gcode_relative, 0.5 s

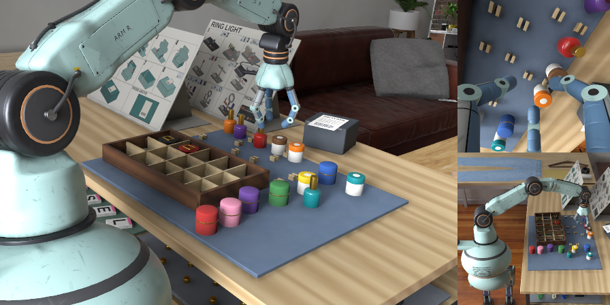R 121 -671 110, 1 -7 -100, -3 -100 7, 48, tips 0 -34 146, 27 16 146, -27 16 146. Base. Camera -789 271 518, 70 -62 -36, -64 -76 6

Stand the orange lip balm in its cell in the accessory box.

G91 G1 X-34.8 Y-40.7 Z-22.0 A-0.7 B-0.1 C-1.3 S50.4
